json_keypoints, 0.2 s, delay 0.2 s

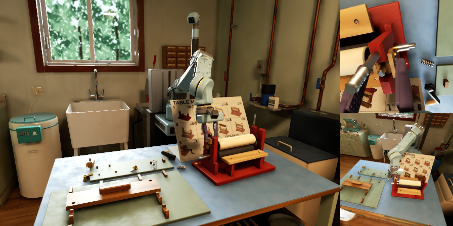R 727 -139 168, 26 4 -96, 10 -99 -1, 38. Base. Camera 1430 -557 454, -91 34 -23, 35 94 1
{"arm": {"points": [695.9, -143.6, 283.5, 724.5, -110.2, 168.2, 730.4, -167.7, 167.4]}, "base": [0.0, 0.0, 0.000]}

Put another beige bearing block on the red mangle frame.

{"arm": {"points": [677.5, -166.2, 315.6, 695.6, -128.0, 198.1, 715.0, -194.1, 199.8]}, "base": [0.0, -0.2, 0.000]}
